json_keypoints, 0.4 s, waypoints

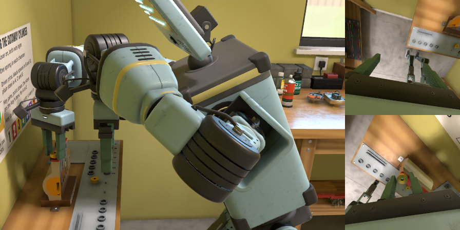R 506 82 161, 0 1 -100, 81 -59 -1, 33. L 352 307 267, 1 0 -100, 0 -100 0, 110. Base. Camera 310 1020 608, -12 -93 -34, -99 11 4
{"right": {"points": [505.4, 80.3, 280.5, 484.2, 97.8, 160.7, 527.3, 66.3, 160.3]}, "left": {"points": [350.8, 306.4, 386.9, 351.8, 241.6, 266.8, 351.6, 371.6, 267.0]}, "base": [0.0, 0.0, 0.000]}

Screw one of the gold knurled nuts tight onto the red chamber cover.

{"right": {"points": [504.3, 81.2, 280.0, 480.1, 74.1, 159.7, 530.8, 90.5, 160.3]}, "left": {"points": [351.0, 306.4, 386.9, 352.0, 241.5, 266.8, 351.8, 371.5, 267.0]}, "base": [0.0, -0.1, 0.000]}
